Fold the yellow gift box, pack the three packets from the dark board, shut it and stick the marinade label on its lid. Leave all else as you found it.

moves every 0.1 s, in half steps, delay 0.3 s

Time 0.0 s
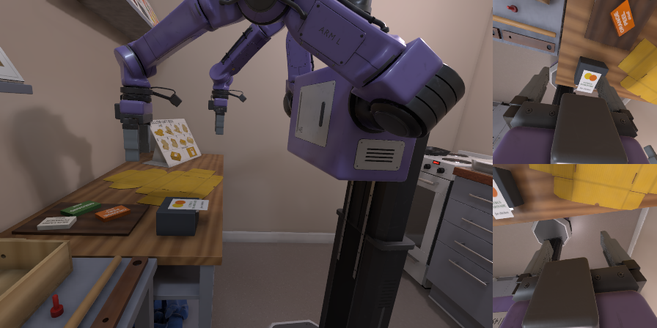C512 R475524491500600500484500599094e533421453 L436532396500600500484500599094e507451359

hold
B500500498
B500500493
B500500486
B500500478
R501500503 B500500471
L501500503 B500500464
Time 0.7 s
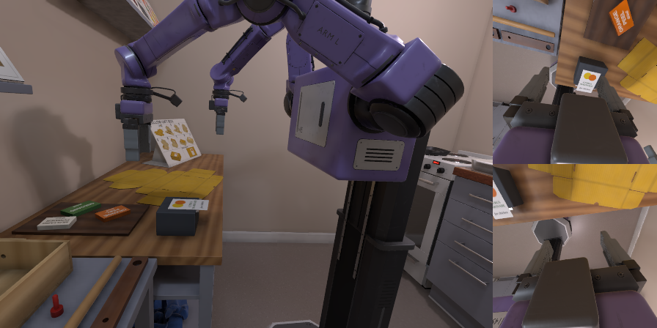C512 R476524492500600500486500599094e534421454 L436532399500600500486500599094e506451360

L501500503 B500500458
R502500501 B500500452
B500500447
B500500441
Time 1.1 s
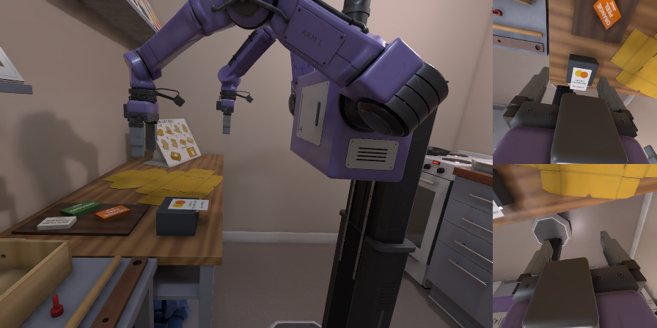C512 R485524502500600500496500600094e538421458 L435532413500600500496500600094e501451367

R502500501 L501498503 B500500435
B500500430
B500500427
R502500501 B500500423
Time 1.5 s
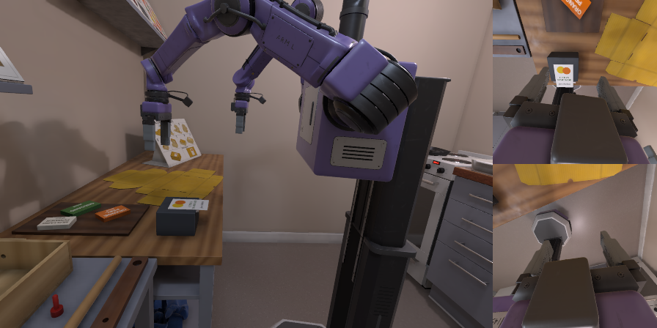C512 R501524516500600500513500599094e546421464 L437532437500600500513500599094e494451381

B500500420
L500500500 B500500417
B500500416
B500500414
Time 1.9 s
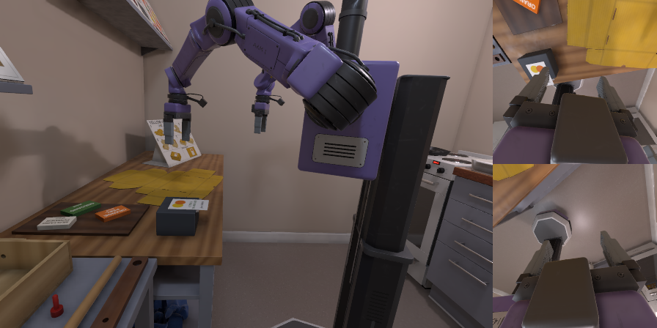C512 R526524531500600500535500594094e557421469 L445532468500600500535500594094e488451400

B500500413
B500500412
B500500413
B500500414
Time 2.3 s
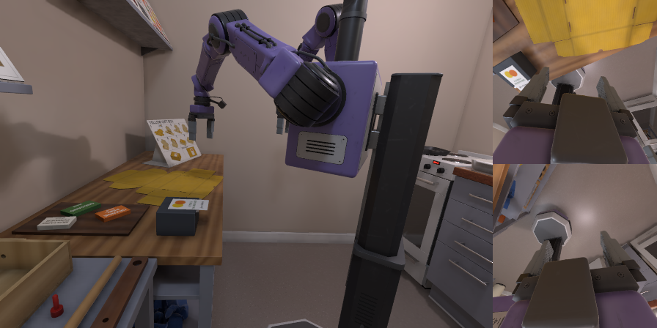C512 R556524540500600500557500582094e572421472 L463532499500600500557500582094e487452423

B500500416
B500500418
B500500420
B500500424
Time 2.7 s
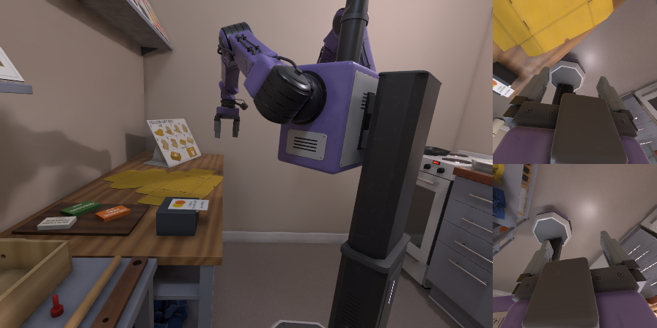C512 R588524540500600500576500565094e586421472 L488532525500600500576500565094e492452445

B500500428
B500500432
B500500437
B500500443
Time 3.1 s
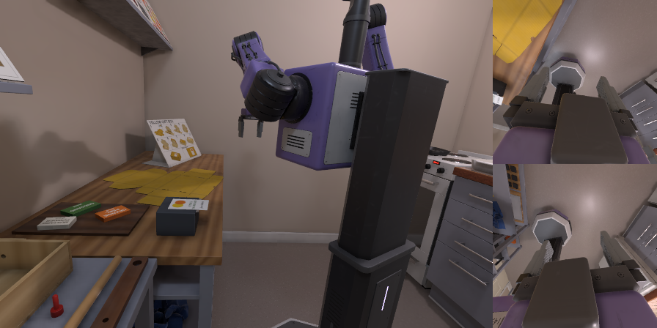C512 R616524534500600500588500547094e599421468 L515532542500600500589500547094e501452462

B500500448
L498500499 B500500454
B500500460
R497498501 B500500467
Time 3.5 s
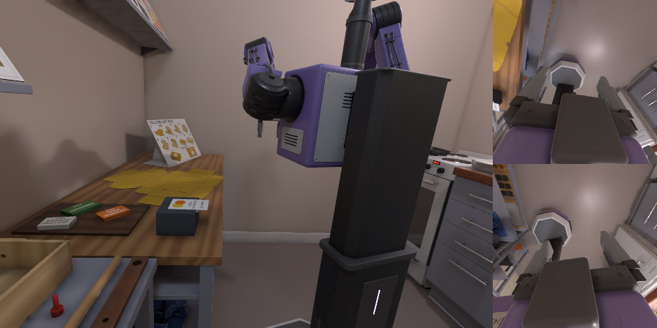C512 R636524526500600500595500531094e608421463 L537532550500600500595500531094e511452475

L496500498 B500500474
B500500482
B500500488
R497500501
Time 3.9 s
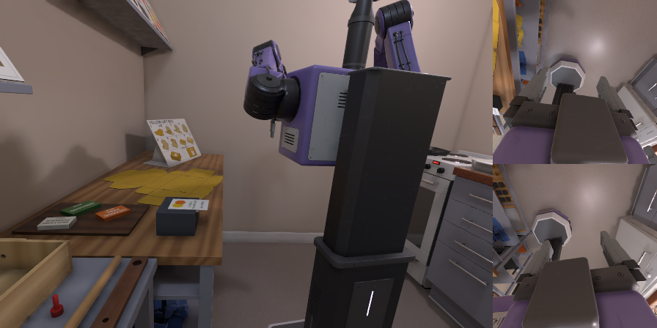C512 R647524519500600500598500521094e612421459 L551532553500600500598500521094e517452481

B506500499
B517500501
B529500501
B540500501
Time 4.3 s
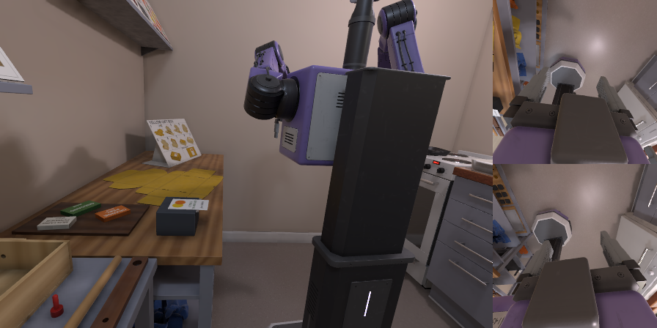C512 R649524518500600500598500519094e613421459 L554531554500600500598500518094e518451483

L498506510 B550500500
B558500500
B563500500
B566500500
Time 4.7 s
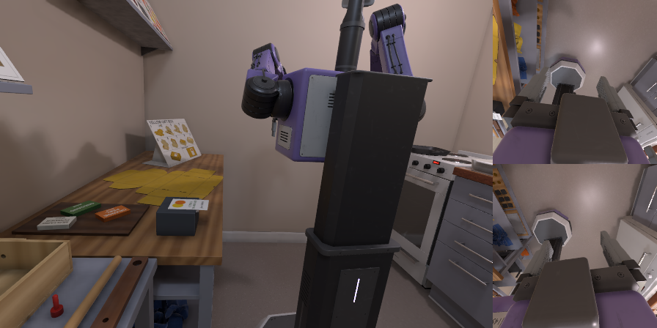C512 R646524534500600500598500519094e610421475 L551532570500600500598500519094e515451498

B567500500
B566500500
B562500500
B555500500
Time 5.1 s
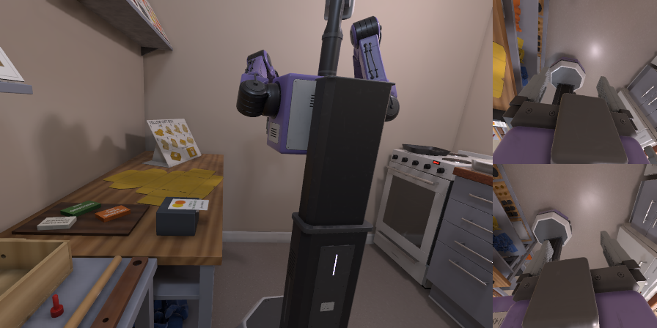C512 R641524561500600500598500519094e605421502 L546532597500600500598500519094e510451525

B546500500
B536500500
B524500500
L501496494 B512500501
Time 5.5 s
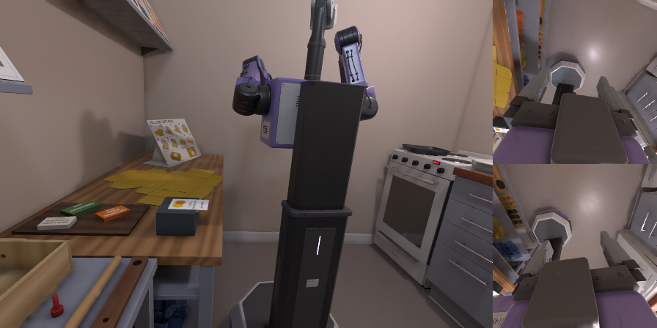C512 R636524585500600500598500519094e601421525 L541532621500600500598500519094e506451548

B503500503
B500500510
B499500519
R497500501 L497500501 B500500529
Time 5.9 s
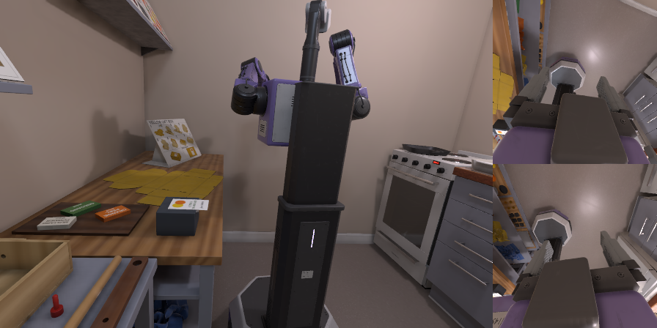C512 R635524591500600500598500519094e599421532 L540532627500600500598500519094e504451555

B500500538
L495502502 B500500547
L496500498 B500500554
R499498497 B500500561
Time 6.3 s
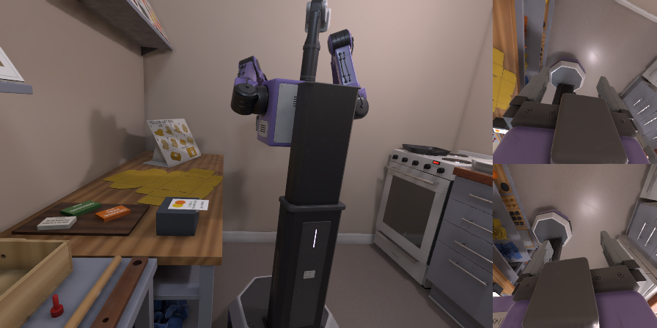C512 R627524596500600500596500526094e596421534 L529532624500600500596500526094e499451550

R498498499 B500500567
R497500501 L498500499 B500500572
B500500577
B500500580
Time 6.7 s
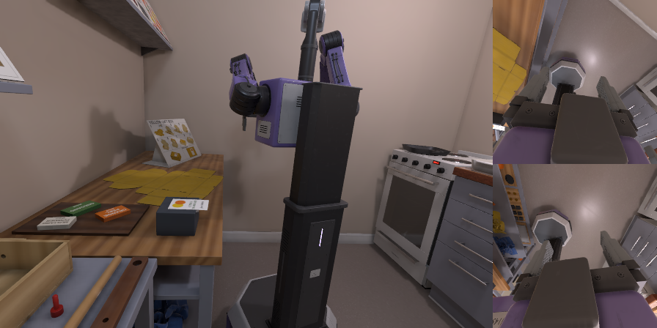C512 R607524605500600500590500543094e587421540 L505532616500600500590500543094e489451538

B500500583
R499498497 L499498497 B500500584
B500500585
B500500583
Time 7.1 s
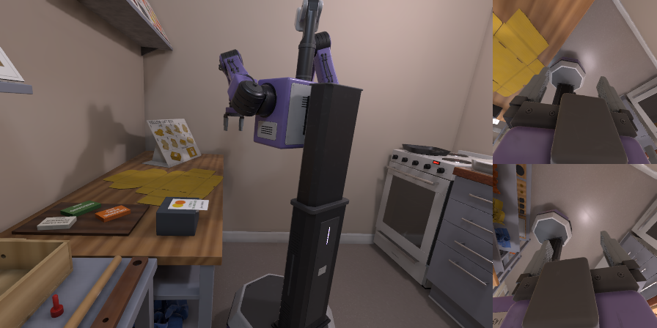C512 R578524613500600500578500563094e574421544 L477532600500600500578500562094e479451520

B500500581
B500500579
B500500575
B500500570
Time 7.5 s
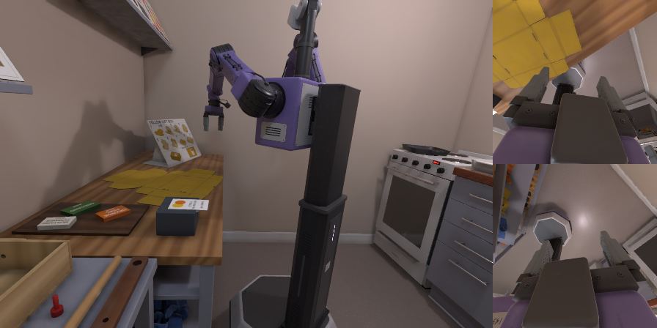C512 R547524613500600500561500580094e560421545 L452532575500600500561500580094e474451498

B500500564
R502500501 L502500501 B500500557
B500500549
L501500503 B500500541
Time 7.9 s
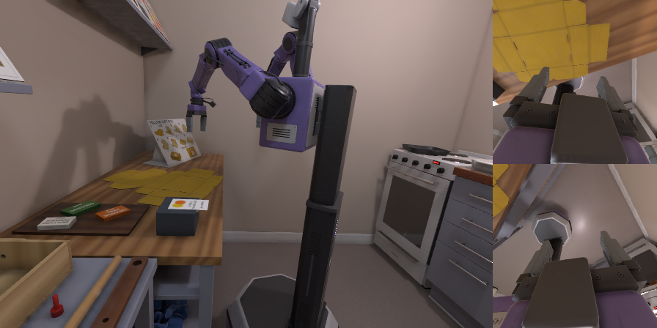C512 R521524607500600500543500590094e548421543 L436532550500600500543500590094e473451480

B500500533
R502500501 L501500503 B500500524
B500500515
R504500502 L503498504
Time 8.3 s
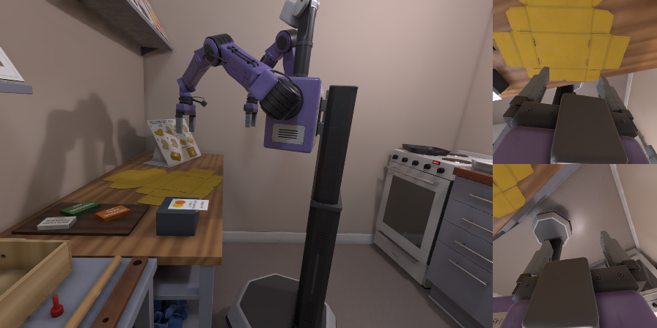C512 R507524601500600500531500595094e541421541 L429532534500600500531500595094e475451469

hold
hold
hold
hold
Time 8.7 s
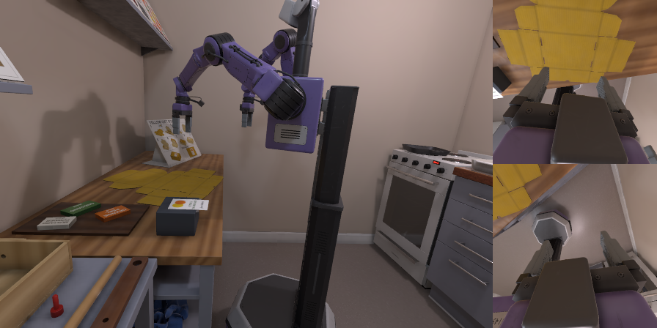C512 R504524599500600500528500596094e540421541 L428532531500600500528500596094e476451467

hold
R500504500 L500504500
R500516500e500518500 L500516500e500518500
R500536500e500536500 L500534500e500536500
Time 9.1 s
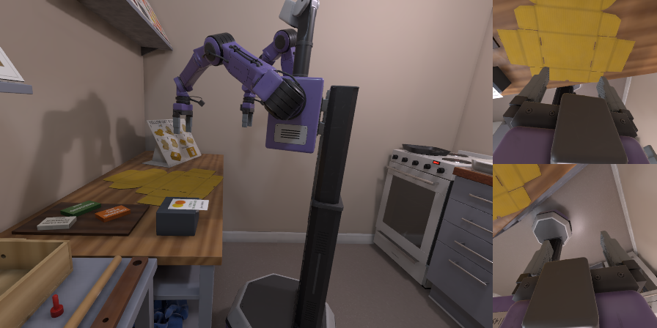C512 R504524599500600500528500596094e540421541 L428532531500600500528500596094e476451467

R500554500e500550500 L500554500e500552500
R500564500e496554505 L500564500e499556502
R500560500e496552505 L500562500e499554502
R500556500e496550503 L500556500e500552500
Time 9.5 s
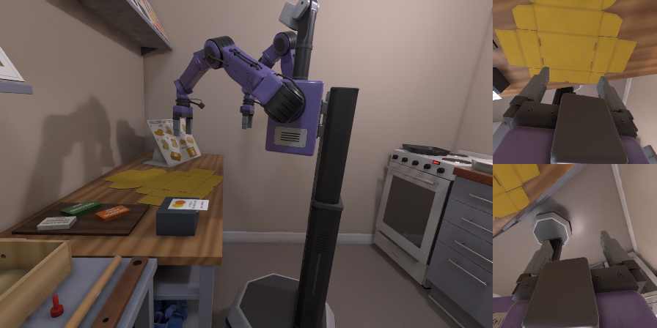C512 R504529600500600500528500596094e540426541 L428537531500600500528500596094e476456467

R500550500e500550500 L500550500e500550500
R501550498e501550498 L501550498e500550500
R501548498e503550499 L500548500e500550500
R500540500e504550495 L500542500e501548498
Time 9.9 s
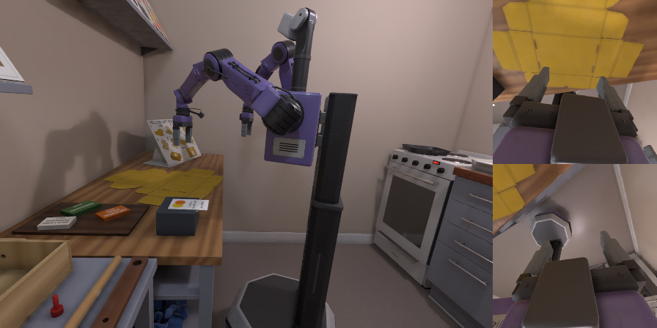C512 R504540600500600500528500596094e539435542 L428547531500600500528500596094e475466467

R500526500e508540493 L500526500e502536496
hold
hold
hold
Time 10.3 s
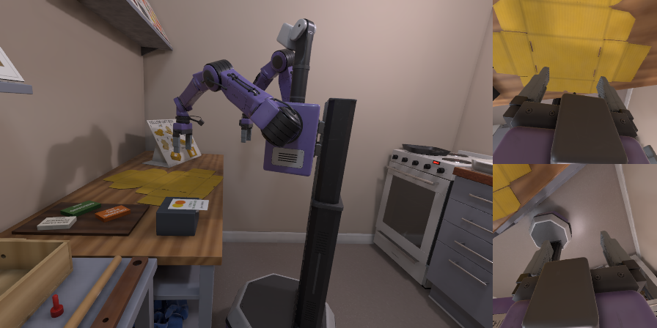C512 R504547600500600500528500596094e540443541 L428555531500600500528500596094e476474467

hold
hold
hold
L503504493499500497500
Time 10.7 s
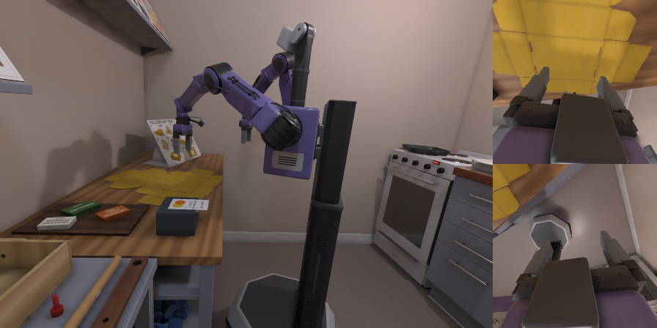C512 R504547599500600500528500596094e540444541 L428555531500600500528500596094e476474467

L508510479498498495500e486502482
L513520462496498489500e475506464
L520528443494496484500e462512445
L527530429492498479500e453520425
L530530417492498479500e447530407
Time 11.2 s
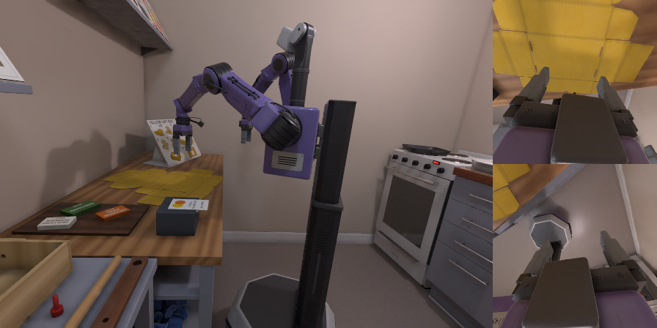C512 R504547600500600500528500596094e540444541 L429556529502600499528500596094e474475464

L531522411495500482500e448534389
L528516407497500488500e453542379
L520506406e462548369
L508498407502498501500e472556367
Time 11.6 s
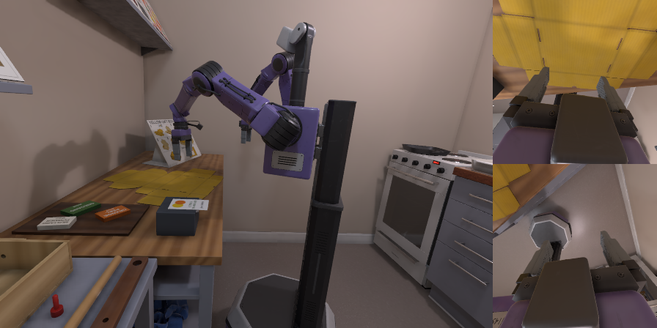C512 R504547599500600500528500596094e540444541 L434561517513599495527501596094e465479449

L497490408503496508500e485554372
L486484412504492515500e498552377
L481480418505490518500e507548391
L477480427504490520500e513542407
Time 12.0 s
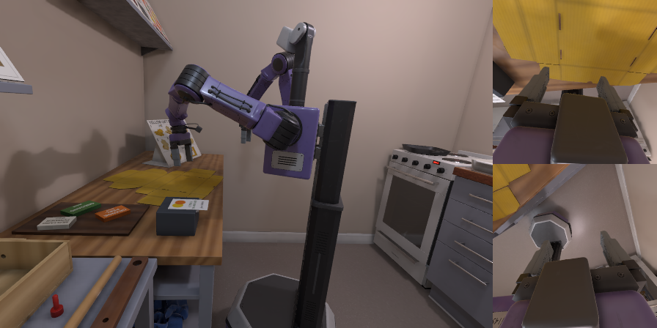C512 R504547599500600500528500596094e540444541 L437562501516599496526500596094e460487426

L480482440502490519500e514536427
L483486457502492514500e513524449
L490492473500494509500e508516468
L494496489e503506488
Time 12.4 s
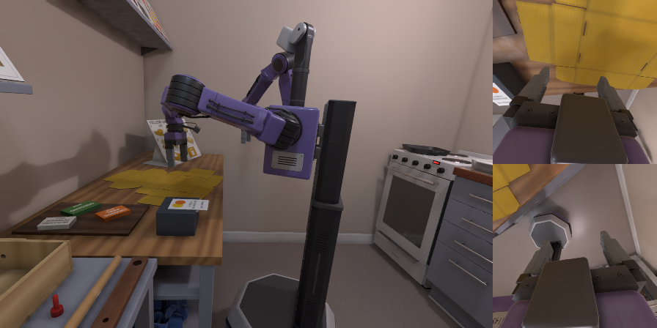C512 R504547599500600500528500596094e540444541 L433559487505600500521499598094e462495409

hold
hold
hold
hold
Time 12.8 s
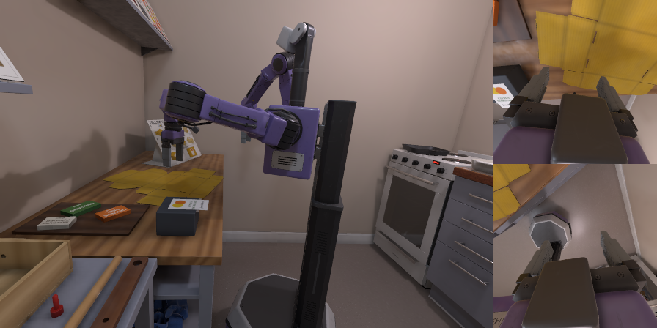C512 R504547599500600500528500596094e540444541 L432557482500600500518500598094e463497405

hold
R499504497499498497500
R494512489496494494500e492500512
R489524477493490488500e485502522
R484534464491484482500e480504533
R477544450489478477500e472506540
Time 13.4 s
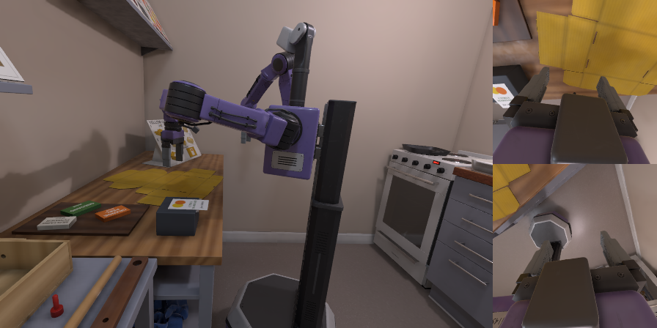C512 R504548599501600500528500596094e539445541 L432557483500600500518500598094e463497405

R472552436486472474500e467510551
R468556423485468471500e460514561
R462558412484464473500e458520571
R454554401485462475500e455526576
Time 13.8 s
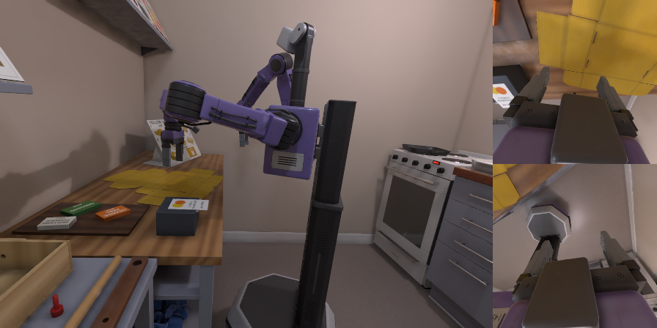C512 R501554592512599495518503598094e535446548 L432557483500600500518500598094e463497405

R445550390484460482500e454534584
R435540384485462489500e456542590
R426528379484464497500e459550593
R427514378483464503500e460560594
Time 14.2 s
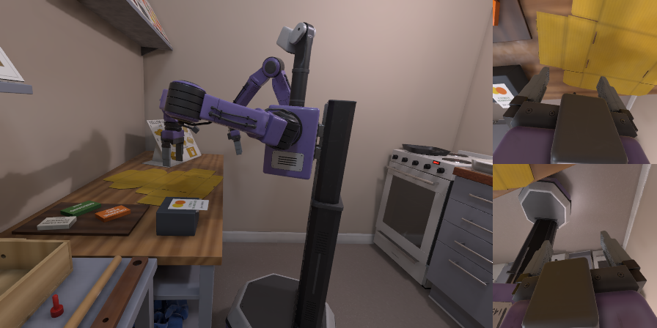C512 R494564577531595491497511599094e527450560 L432557483500600500518500598094e463497405

R442508384484458501500e458572591
R460504397484450501500e457582588
R466500418488448503500e459592582
R456490438489454510500e467596580
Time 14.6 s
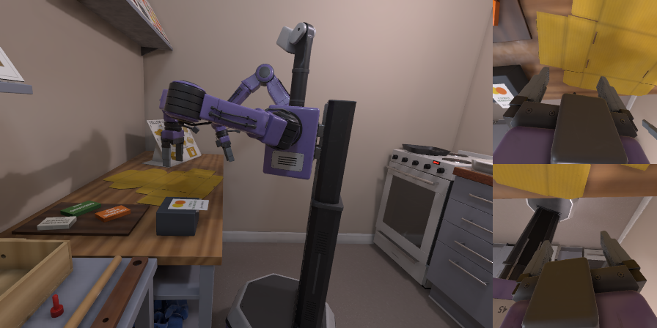C512 R482569556536593490475520595094e519460576 L432557483500600500518500598094e463497405

R441482461492466518500e477598573
R428476484495478524500e486596568
R420472507498488528500e494594564
R417470527501498531500e502588556
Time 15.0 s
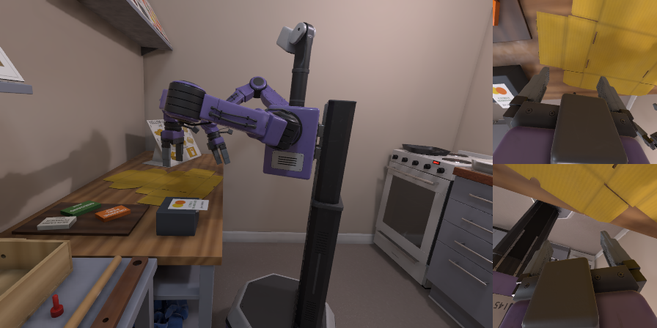C512 R475568542536593494448525582094e513476589 L432557483500600500518500598094e463497405

R419470546503508530500e509580551
R425472560504514529500e515572544
R433474568506516525500e519562540
R445478569507518523500e518554533
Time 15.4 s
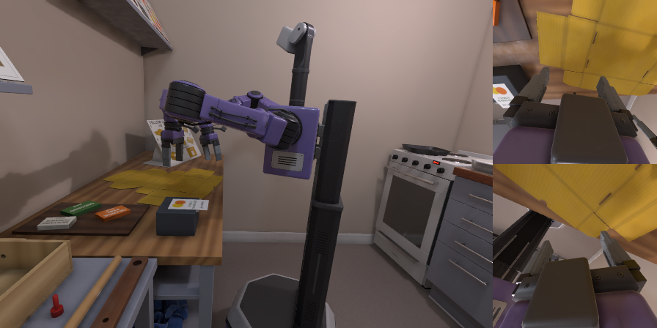C512 R461563543520598496439516577094e512491599 L432557483500600500518500598094e463497405

R457482564507518519500e517540526
R469488552505514513500e512528517
R480492537505510509500e507520510
R491496520
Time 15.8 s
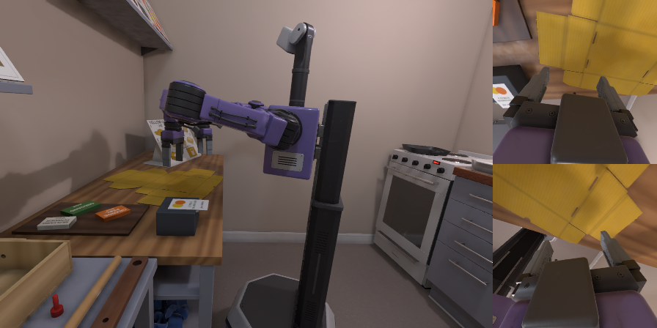C512 R450558555505600498446505584094e515501605 L432557483500600500518500598094e463497405

hold
hold
R500500500
hold
